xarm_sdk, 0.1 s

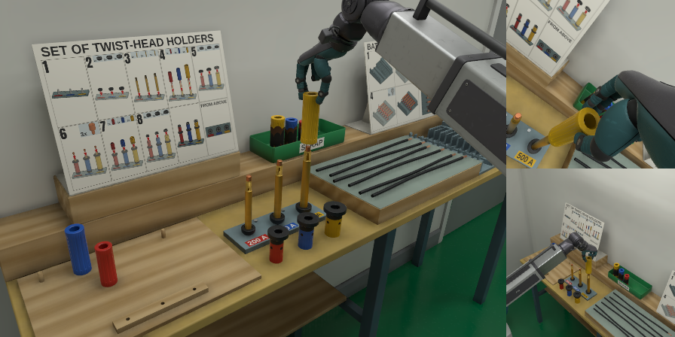R 710 -172 320, 0 -1 -100, 99 -13 0, 32, tips 15 21 122, 24 68 123, 6 69 123, -8 29 64, -17 31 56. Base. Camera 145 581 572, 64 -64 -43, -71 -71 1
arm.set_servo_cartesian([709.5, -172.0, 319.5, 179.9, 0.3, 82.3])
arm.set_gripper_position(293)
arm.move_thumb(15.2, 21.3, 121.9)
arm.move_index(23.8, 68.2, 123.0)
arm.move_middle(6.4, 68.5, 123.0)
arm.move_ring(-7.9, 28.9, 64.1)
arm.move_little(-16.9, 30.8, 56.4)
base.move(0.0, 0.0, 0.0)

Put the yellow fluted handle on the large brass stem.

arm.set_servo_cartesian([708.9, -171.8, 315.7, 179.8, 0.3, 81.8])
arm.set_gripper_position(155)
arm.move_thumb(17.2, 41.4, 115.9)
arm.move_index(22.7, 56.8, 120.0)
arm.move_middle(5.9, 58.3, 119.7)
arm.move_ring(-7.8, 29.4, 62.2)
arm.move_little(-16.0, 30.9, 57.1)
base.move(0.0, -0.1, 0.0)
